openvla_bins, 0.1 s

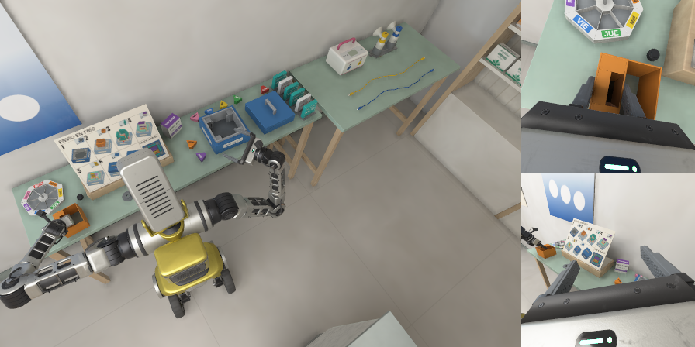R -123 -130 1321, -91 -37 20, 39 -91 13, 110. L -918 223 1445, -42 -4 91, 80 -49 35, 47. Base. Camera 1509, 8 -48 -87

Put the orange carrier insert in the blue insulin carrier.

128 128 128 128 128 128 255 129 125 123 128 128 128 84 128 128 128
